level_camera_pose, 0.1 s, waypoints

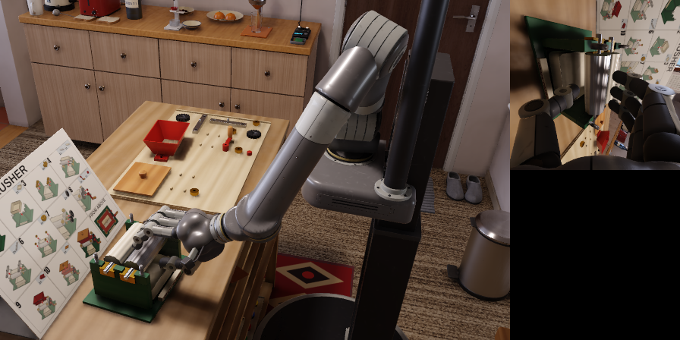R -189 760 864, -80 55 26, -52 -84 17, 55, tips 0 -40 175, 30 38 178, 0 38 178, -30 38 178. Base. Camera 877, 2 53 85, 100 -4 0
R453690466420555526448416517055t500500500i500500500m500500500r500500500 B500500500

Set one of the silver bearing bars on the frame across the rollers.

R456688465421555527448416517056t500499500
